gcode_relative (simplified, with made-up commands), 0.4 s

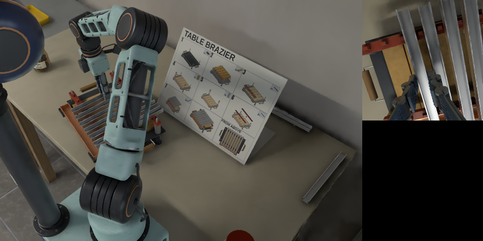R 333 445 135, 8 -1 -100, -20 -98 -1, 21. Base. Camera -168 -384 963, 51 46 -72, 68 -74 1

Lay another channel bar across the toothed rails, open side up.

G91 G1 X-0.1 Y-0.3 Z-3.7 A0.0 B0.0 C0.0 S9.8
